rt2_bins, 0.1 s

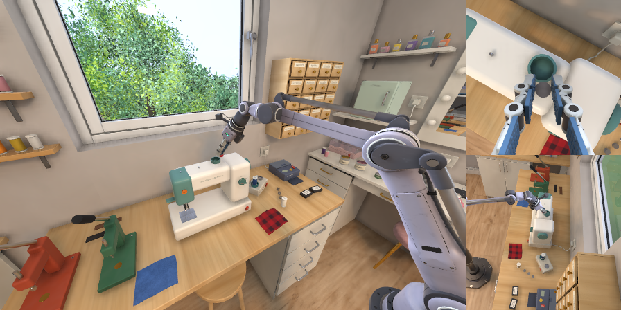R 671 182 357, 48 25 -84, 47 -88 0, 20. Camera 81 437 657, 79 -42 -45, -47 -88 0

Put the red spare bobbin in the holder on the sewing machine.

0 128 129 128 128 128 128 218
